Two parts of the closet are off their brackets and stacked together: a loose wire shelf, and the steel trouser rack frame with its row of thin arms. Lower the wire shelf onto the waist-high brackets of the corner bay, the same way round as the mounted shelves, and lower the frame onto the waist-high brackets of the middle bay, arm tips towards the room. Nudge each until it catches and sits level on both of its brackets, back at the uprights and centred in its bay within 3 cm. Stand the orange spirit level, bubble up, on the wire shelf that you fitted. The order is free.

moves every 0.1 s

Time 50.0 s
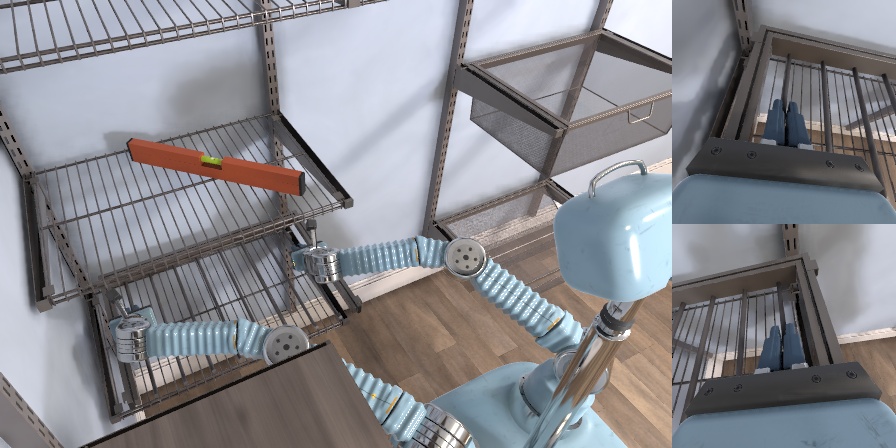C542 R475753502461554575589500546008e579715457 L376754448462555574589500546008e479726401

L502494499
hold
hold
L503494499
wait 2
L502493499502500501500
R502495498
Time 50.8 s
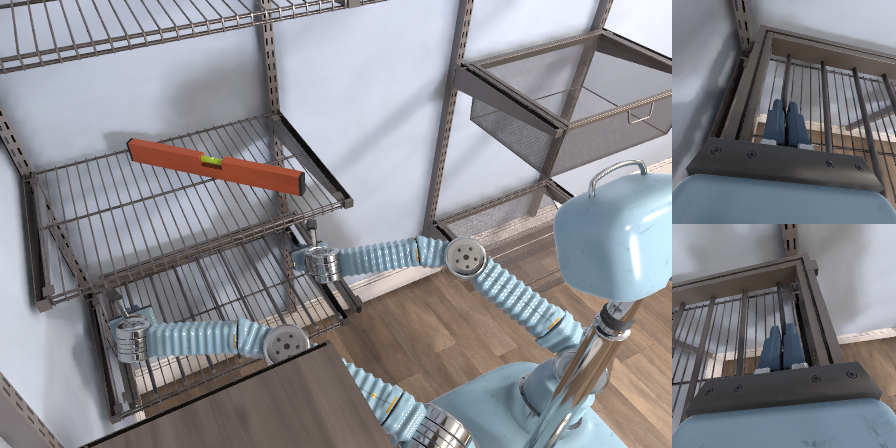C542 R475753502461554575589500546008e579715458 L376753448461555574589500546008e479726402

hold
R505494500 L506494501
R511493503 L511493503
R521492507 L521491508
R532490512 L532488514e528486535
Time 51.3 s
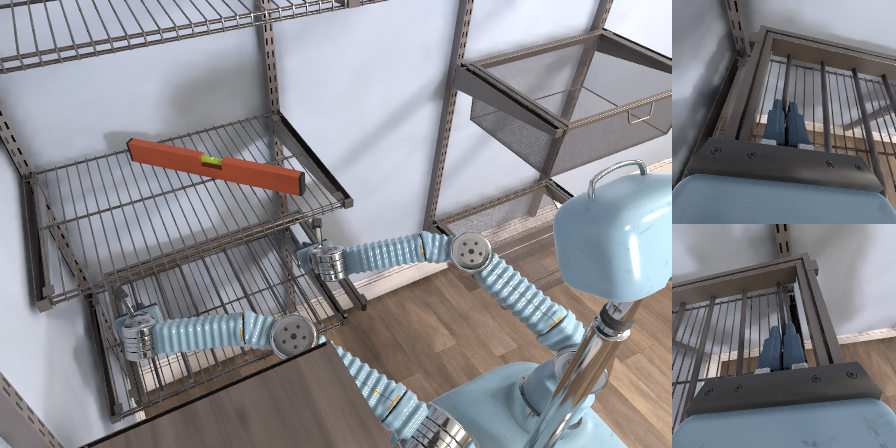C542 R480753504461553575589500546008e582713460 L381753450461554575589500546008e483723406

R542489517 L542487518
R547488520 L547487520
R548488519 L549488520e542482535
R549487519501501500500 L549489520
R548486518501501499500 L548491520501501499500
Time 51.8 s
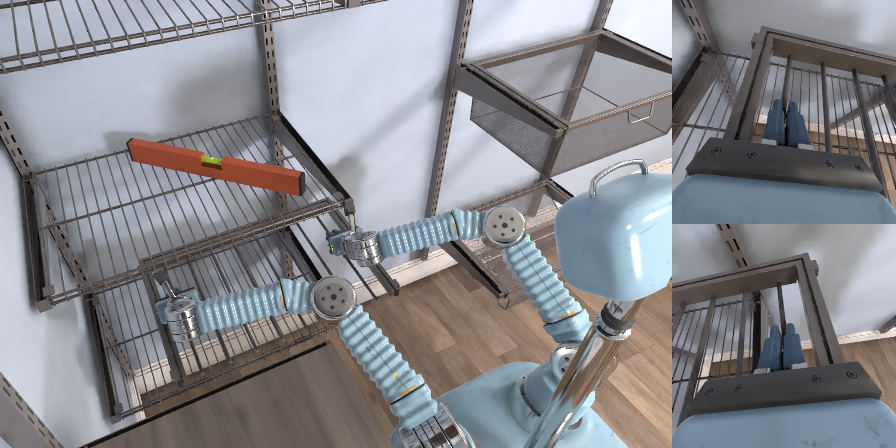C542 R502749514461554575589500546008e602702471 L402749460461554575588500547008e503714425

R549484518502501498500 L549493519e541487522
R549483517502501498500 L550494518502501498500e541490520
R549482517503501498500 L551496517502501497500e541491517
R549481516503501497500 L551497517503501496500e541491514
R550480515503501497500 L551498517503501496500
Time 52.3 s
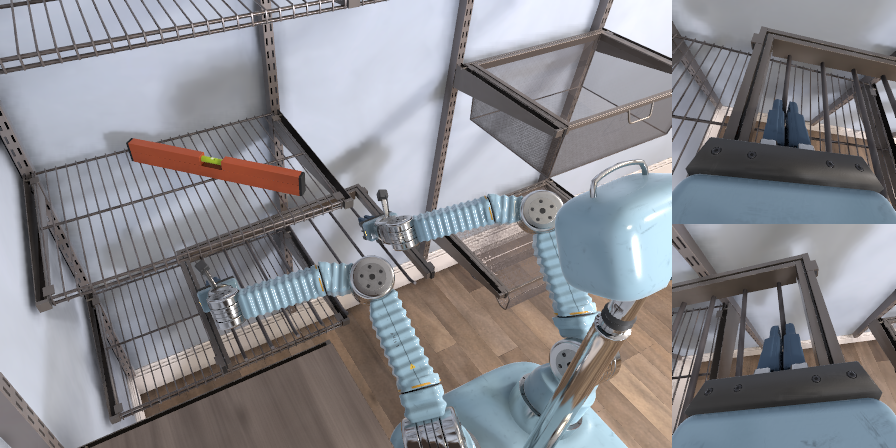C542 R525743523464554576589494546008e622692474 L425750469464554576588494546008e524707434

R550479515503501497500 L551498517503501496500
R549480515503500496500 L551498516503501496500e542493508
R548480516503500496500 L551498516503500497500e543497508
R548480515503501497500 L551498517502501497500e544498506
R549480515504501497500 L551498517503501496500e543496502
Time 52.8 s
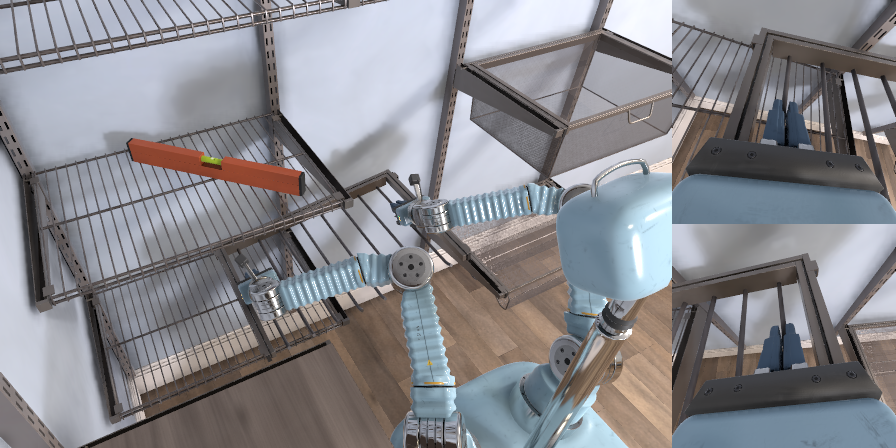C542 R548736531468554578588487546008e641683469 L449751477467553578588487546008e545704438

R548479514504501497500 L551497517503501496500e542496499
R548479515504500496500 L552498517503501496500e543496497
R547479515503500496500 L551498516503501496500e542498496
R547478514504500496500 L551497516503501496500e542498494
R546475514504501496500 L551495516503501496500e541498491
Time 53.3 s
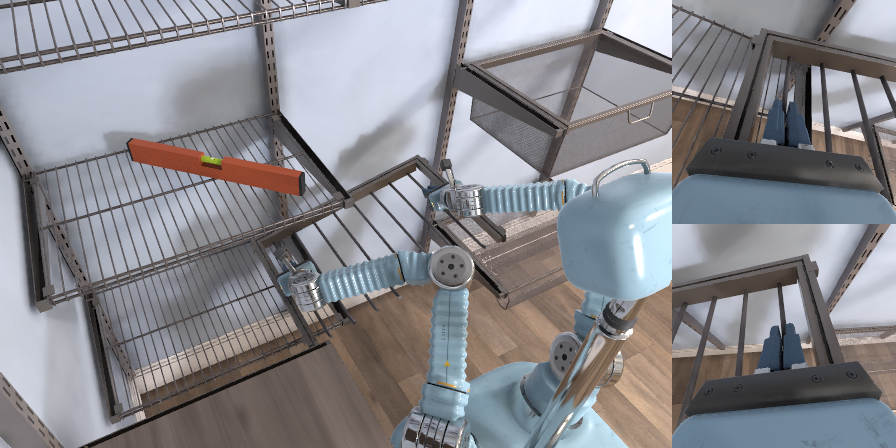C542 R571728539471553580586478545008e656675458 L474753486471552580587479545008e566703437

R545470513504501496500 L550493517503501495500e539497488
R543465512504501495500 L550491516504501494500e537496486
R540460511505500495500 L548488515505501494500e534495484
R535457510506500495500 L544486514505500494500e530494483
R531455508506500494500 L541485513505500494500e525493482
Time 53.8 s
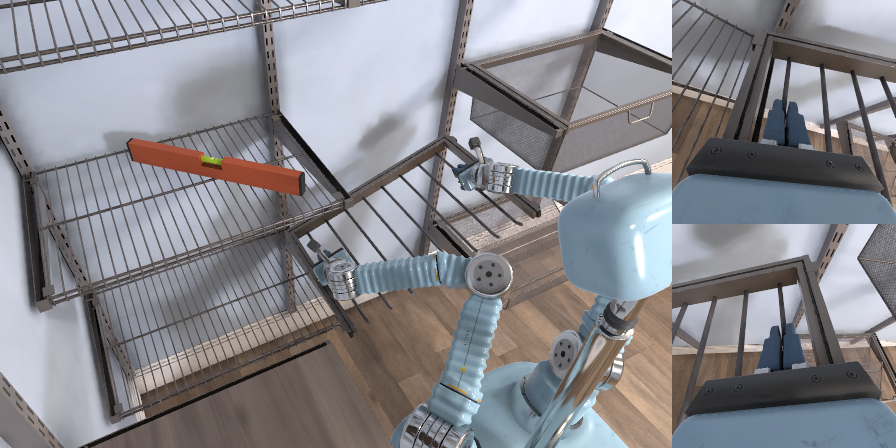C542 R591714545477552582584468544008e663669444 L496750494476551583584468544008e585701429

R527454507506500494500 L538483512504501493500e521492483
R525451506505500495500 L535479510504501494500e519491482
R523448506505500495500 L533474510504501494500e517490481
R518445504505500497500 L527467508504500495500e512488481
R512445502505500498500 L519460505e507485481
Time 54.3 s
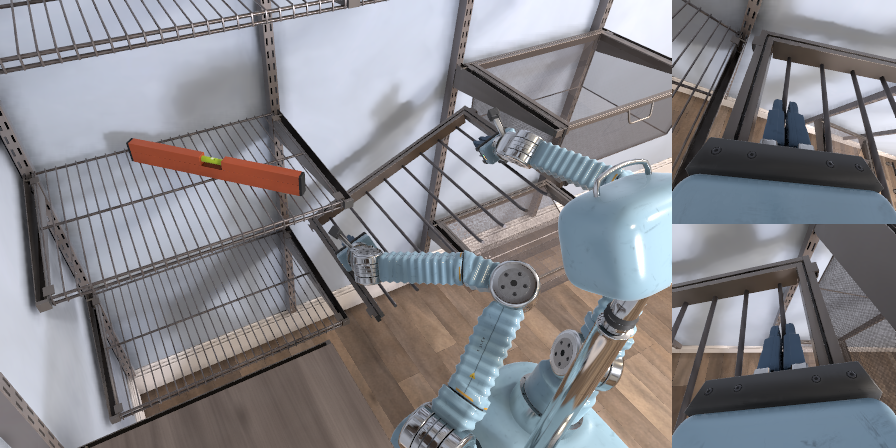C542 R602692548482550585580457542008e664667437 L512740500481550585581458542008e595696420

R506446500 L510455502503500498500e501483483
R503448500 L505453501e497483485
R502450500 L503452501502500500500e497485487
R505451502 L505451501502500501500e498488488
R511455504502499503500 L510453503e502492489
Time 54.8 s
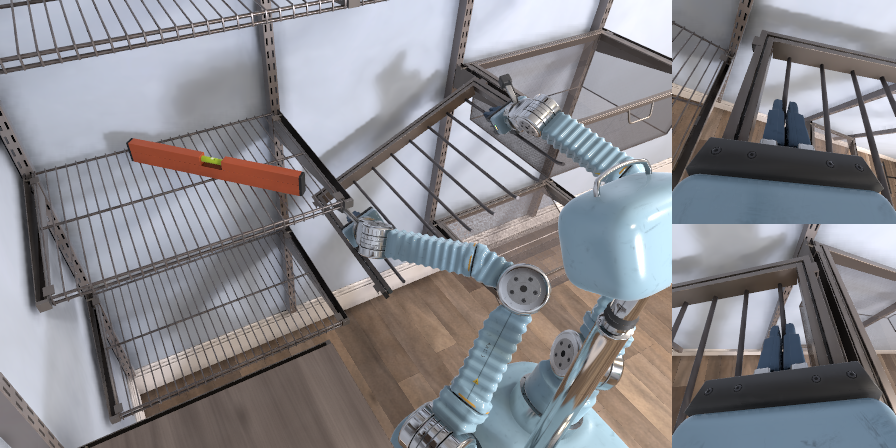C542 R605671549482550585580457542008e663667440 L515719501482549585580458542008e596689412

R519460509502500504500 L517456507502500502500e505497491
R523466511502500505500 L520456509501500503500e506499493
R523470510502500506500 L518455508500500505500e504500495
R518475507501500507500 L511454504500500506500e500498498
R512481504500500507500 L505458500500500506500
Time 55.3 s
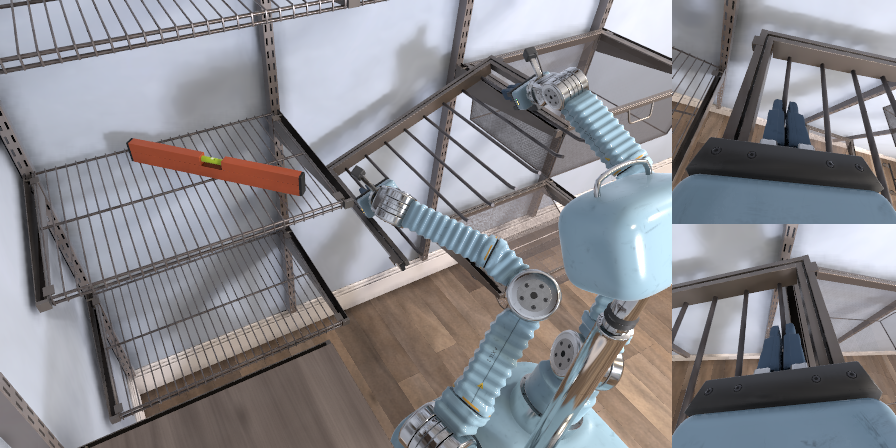C542 R615659555478550584582463543008e663670445 L522700505478550584583464543008e598688409

R506486502500500508500 L499461498500500507500
R504489500499500508500 L496463497499500507500
R503490500499500508500 L496464497499500507500
R501491500499500508500 L495465497499500507500
R499493502499500508500 L493466498500500507500e488498508
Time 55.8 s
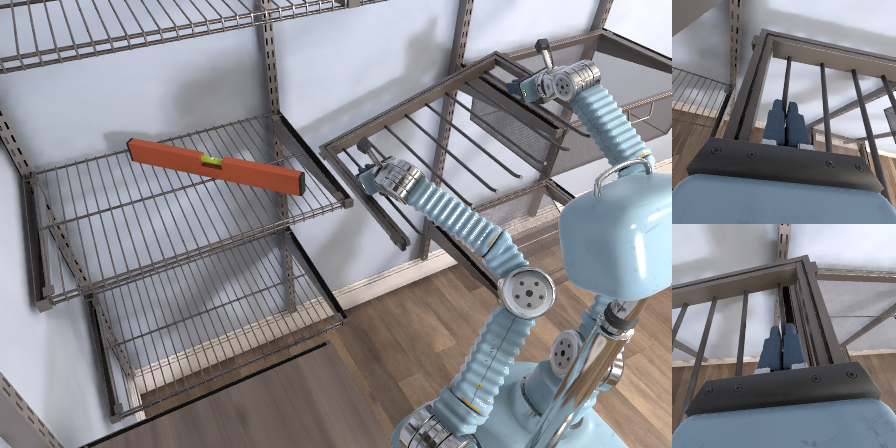C542 R617656557472550582586475545008e663671448 L520685504472551582586476545008e595685409

R498494502499500507500 L493466500499500507500e485498510
R496495504498500507500 L492467501499500507500
R495495505499500507500 L491467503499500507500
R493496506498500507500 L489468504499500507500
R491497507498500507500 L489469506499500507500
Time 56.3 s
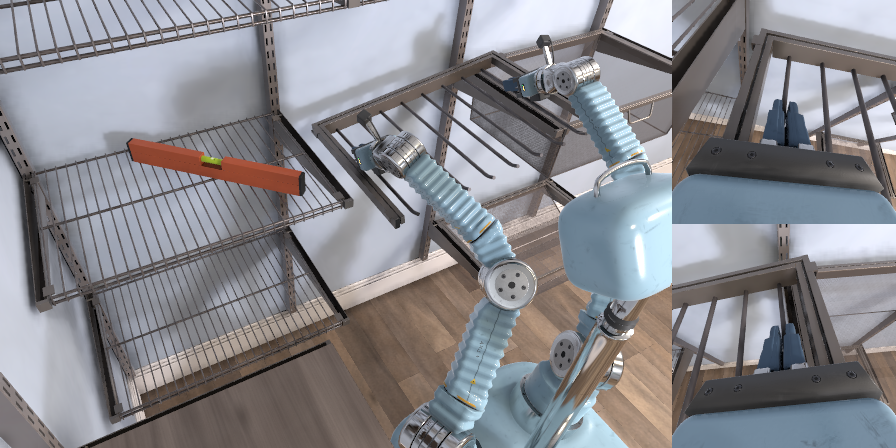C542 R615657560466551579588487546008e661674454 L516671507466551579588488546008e586684413

R489498508498500507500 L487470507499500506500
R487499508499500507500 L486470508499500506500
R483499506499500507500 L482472507499500506500
R477500505498500506500 L477476505499500506500
R472501503498500504500 L473483503499500504500
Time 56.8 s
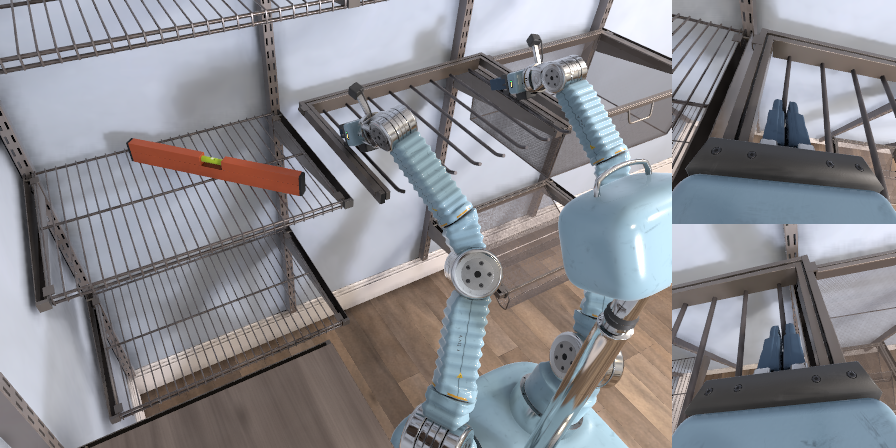C542 R606659565462552577589499546008e655678461 L507660511461552576589499546008e570681418

R473503502498500502500 L474493502499500502500
R479503501 L480498502499500501500
R488502501500500501500 L489500502
R495499500500499501500 L496498500500500500500
L500497499501500500500
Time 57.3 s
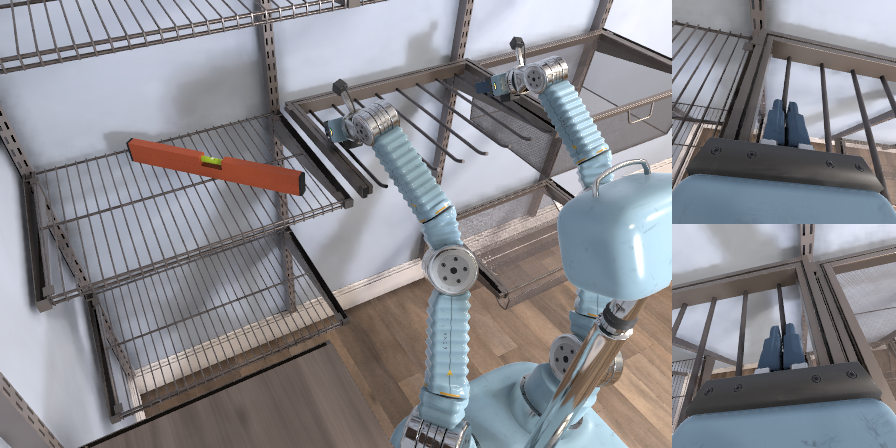C542 R599662566462554575589500545008e649680465 L500661513461554574589501546008e559681420

hold
R499494497
hold
hold
R499495497502500501500 L500497497
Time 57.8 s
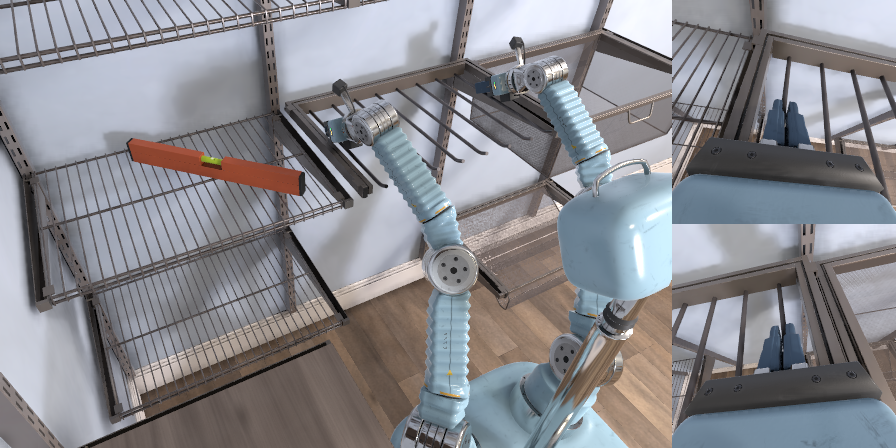C542 R599662567461554575589500546008e648680465 L499662513461554574589501546008e559681420

R498497497 L499499497502500500500
R498500498503500501500 L499502498503500501500
R498502499 L499505500e509505506
R498505500 L499507500501500500500e505506507
R497506500500500500500 L498507501e500505507
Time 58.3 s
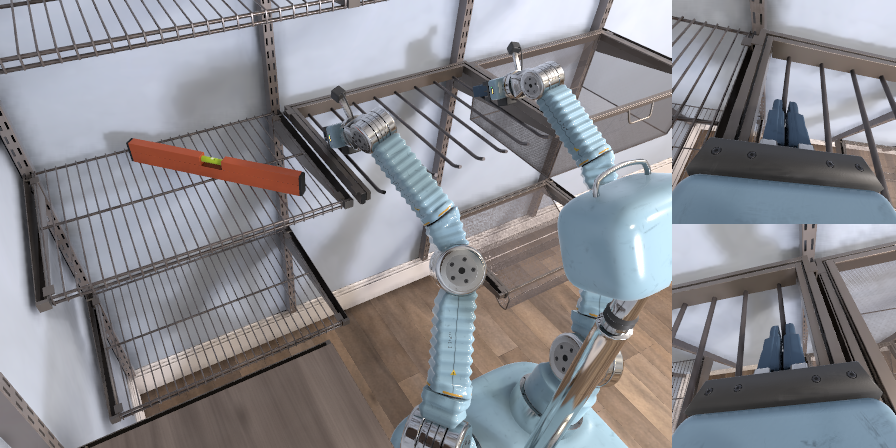C542 R598666567461552576589500546008e652679464 L498666513461553575589500546008e563683421

R496503500 L497504500e498502505
R497501498 L498501498e498501503
R499497497 L500498497501500500500e500500502
R500497497501500501500 L501498497
R502496498 L503498499
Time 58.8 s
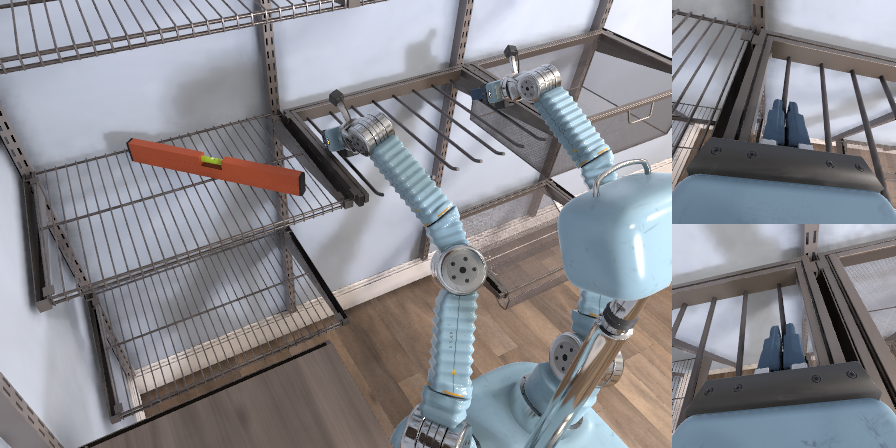C542 R597668568462553575589500546008e653680464 L498668514461553575589500546008e564684422

R503497499
R502497498 L503497499
R501497497 L502498498
R500496497 L501499498
R499496497 L500498498
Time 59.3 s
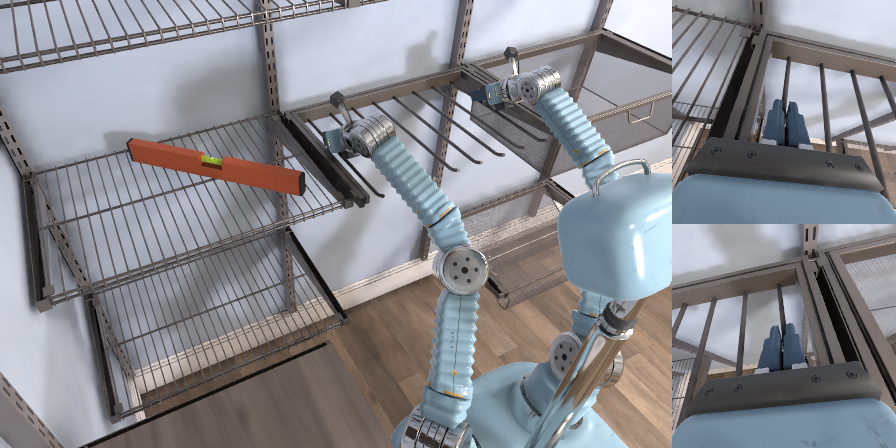C542 R598669568461554575589500546008e654680464 L498669514461554575589500546008e565684422

R499496497 L499498499
R499497497
R499496498 L500498498
R500496498 L501497498
hold
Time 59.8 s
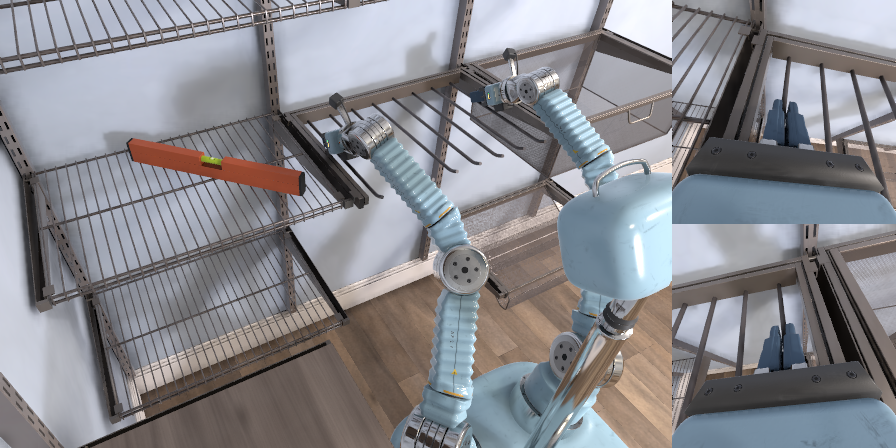C542 R597670569462554575589500546008e654680464 L498670514461554575589500546008e565684422

hold
R500494497
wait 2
R499495499 L500496499
R497496501500500501500 L498496501500500500500
R495496505 L495497505
R492497508 L493497509
R492496510 L493497510
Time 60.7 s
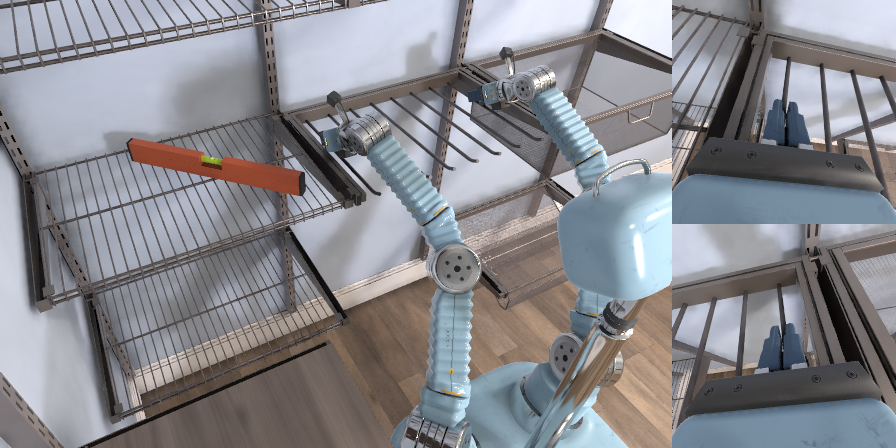C542 R596671571462555575589500546008e650682467 L496671517461555574589501546008e561685423

R493496509502500502500 L494497509
R495496504503500502500 L495497506502501501500
R498496499 L497498502503501501500
R499496499503500502500 L499498499503500501500
R499497501 L501498499503499501500
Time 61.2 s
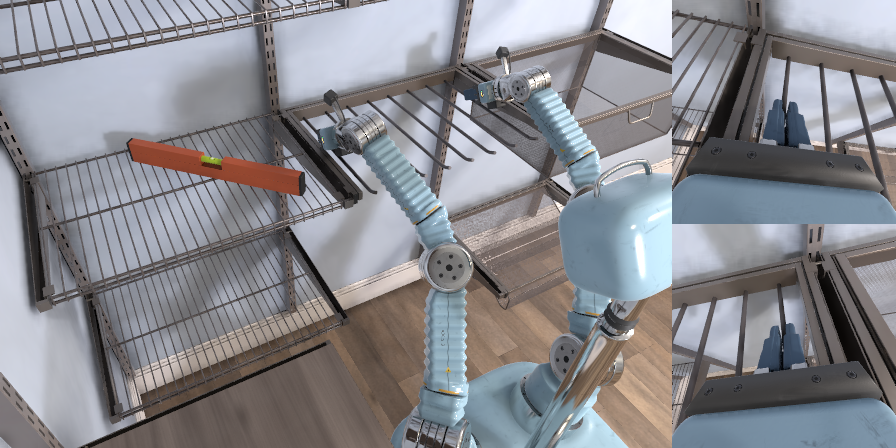C542 R594672574461553575589500546008e647684469 L495671520461553575589500546008e559686424

R499497500 L500498499
R499497498503500503500 L499499499502500501500
R499498498 L499499499502500501500
R499498498503500503500 L499500499503500501500
R498498499503500504500
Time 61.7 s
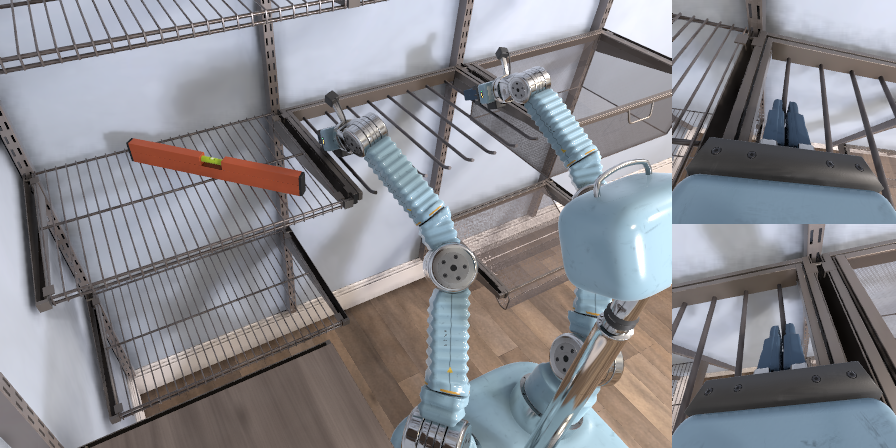C542 R594672574462553576589498546008e648683469 L495671520460552576589501546008e561686424

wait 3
R499497499502500504500 L500499498
L500498498502499499500
R500496499 L501498498
L502498498
R500496500
R500497500 L503498498
hold
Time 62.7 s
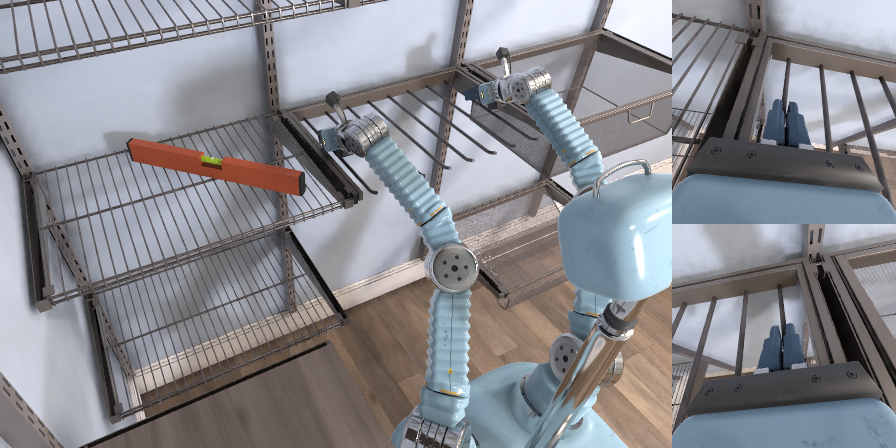C542 R595671573461552576589498546008e649683468 L495671519460552576589501546008e561686424

R500497501 L502499498
R499498501 L501499498503499500500
R499499501503500504500 L501500499503500500500
L501499499
R499497498502500502500 L500498498501500500500
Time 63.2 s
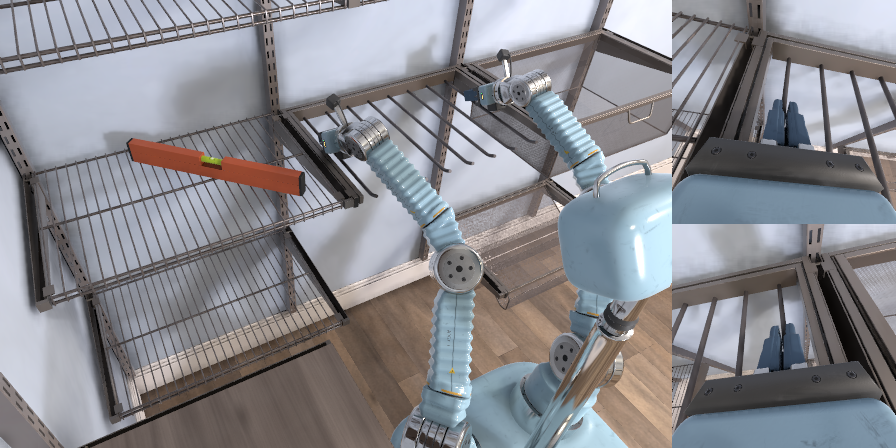C542 R595672574460551577589499546008e651683468 L495672520459550577589501547008e564686424

hold
hold
R499497499
L500498499
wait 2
R498500500501500502522 L499501499500500499522
hold
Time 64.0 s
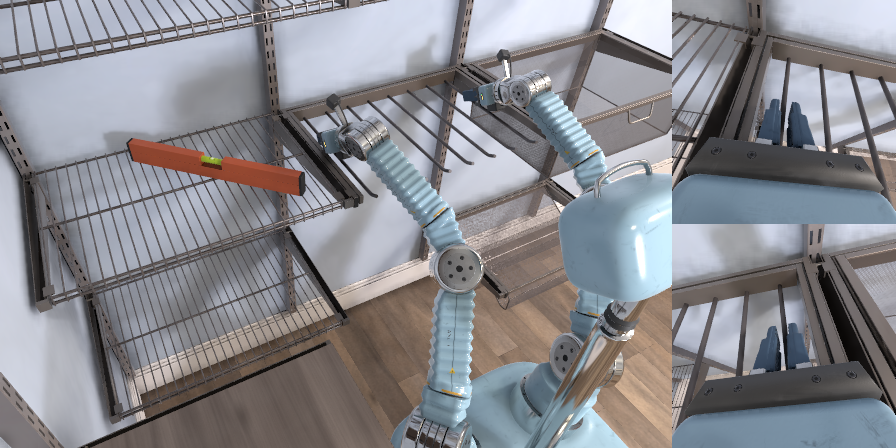C542 R594672574460550577589500546022e651683468 L495672519460550577589501546022e564686424

R499500500
hold
L499500500
L499500500501500500500
R500499499 L500498498
R501495497 L501495496
R503488492 L503488491
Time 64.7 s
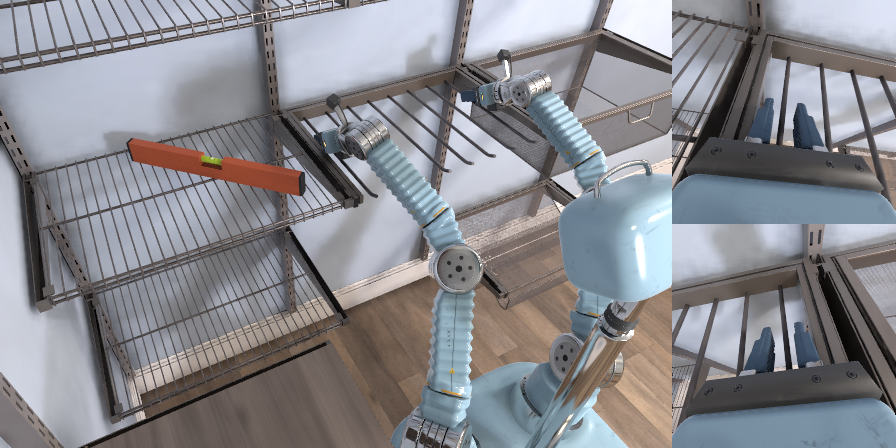C542 R594672574460550577589500546030e651683468 L495672519459550576589501546030e563686424

R507479486 L506479486
R509473479 L510472479e501491492
R511470472 L514469474
R513470464 L520470468
R515472457 L524472462
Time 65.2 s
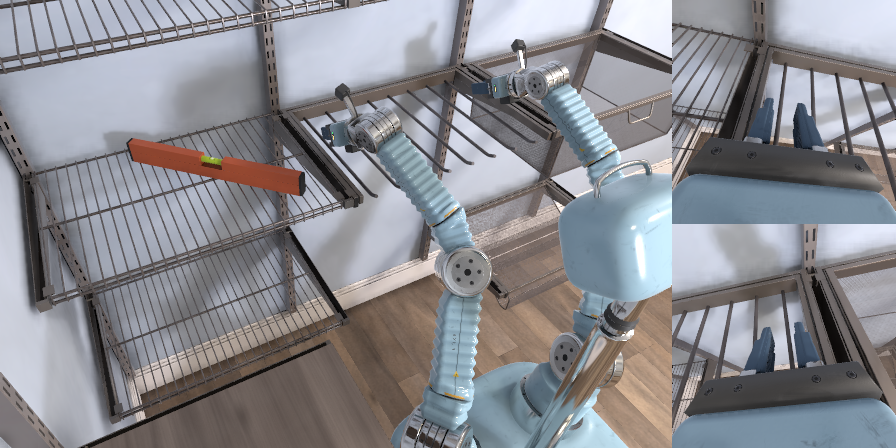C542 R599660563460549577589501546030e655677461 L501660510459550577589500546030e566681418

R516475453 L528475459
R515477453 L527477460e527491478
R512481461 L522482466e521494483
R509486471 L516487475
R505492483 L509493486
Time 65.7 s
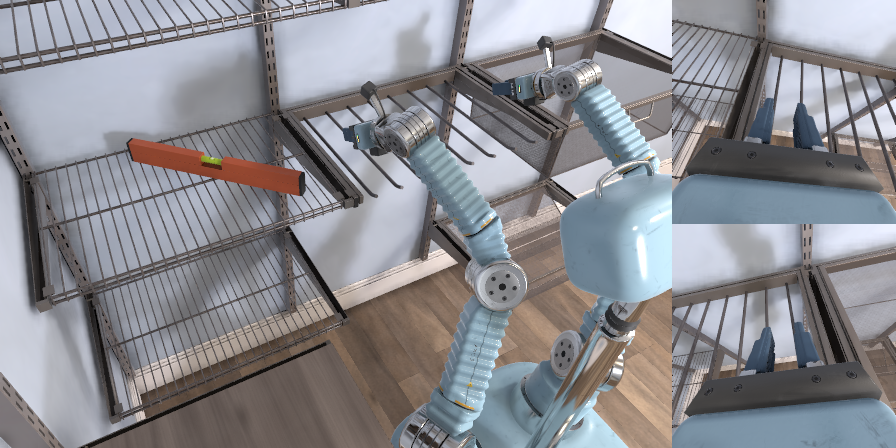C542 R606651545460549578589500546030e663669443 L513651494460550577589500546030e578677408

L503496493
hold
hold
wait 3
R499498498 L499499499
L498500498
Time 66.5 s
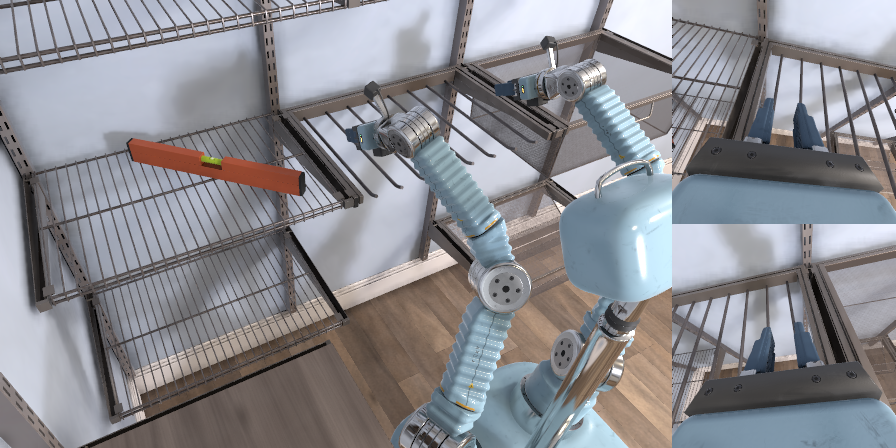C542 R606650542460549577589501546030e663668442 L514650491460550577589500546030e579676407

hold
R499498498
hold
hold
hold
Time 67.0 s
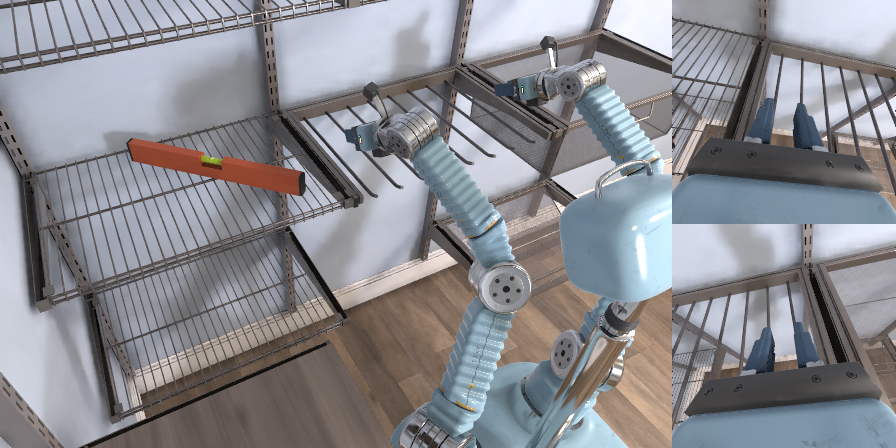C542 R606650542460549577589501546030e663668442 L514650491460550577589500546030e579676407

hold
hold
hold
hold
hold
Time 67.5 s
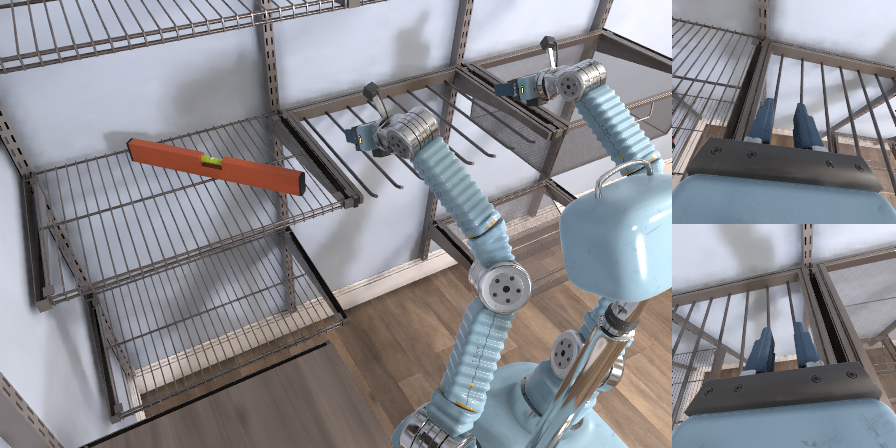C542 R606650542460549577589501546030e663668442 L514650491460550577589500546030e579676407

done
